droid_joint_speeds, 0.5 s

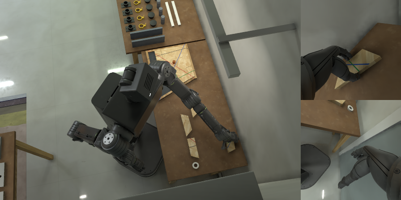R joints -60 4 -2 136 -1 -58 5, 130 -197 92, -32 0 -95, 95 0 -32, 81, tips 13 -10 103, 18 89 104, 3 90 105, -11 90 102, -24 88 86. L joints 33 10 -37 42 -8 -48 70, 600 228 16, 0 0 -100, -84 -54 0, 47, tips 13 -9 105, 20 -68 106, 5 -68 105, -8 -34 56, -18 -33 50. Torso joints 928. Base. Camera 345 -319 1645, -20 32 -93, 87 48 -3

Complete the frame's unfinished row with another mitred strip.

[0.00, 0.00, 0.00, 0.00, 0.00, 0.00, 0.00, 0.00, 0.000, 0.000, 0.000, 0.000, 0.000, 0.000, 0.000, 0.000, 0.000, 0.000, 0.000, 0.000, 0.000, 0.000, 0.000, -0.03, 0.03, 0.01, 0.12, 0.02, -0.07, -0.03, 0.64, 0.006, -0.064, -0.024, -0.001, 0.037, -0.008, -0.002, 0.036, -0.010, 0.000, 0.000, -0.010, 0.001, 0.000, -0.010, 0.000, 0.000, 0.000, 0.000]
